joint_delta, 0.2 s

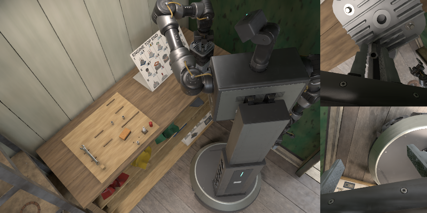R joints 17 28 -123 57 0 -25 -136, 106 -323 536, 0 0 -100, -97 26 0, 110. L joints 107 18 -112 105 -70 11 -8, 502 137 1114, 0 0 -100, -7 -100 0, 21. Torso joints 891. Base. Camera -622 359 2332, 52 4 -85, -7 -99 -9

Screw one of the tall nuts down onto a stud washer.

R498497500493501504500500 L500498498501502498812500 T502 B500500500
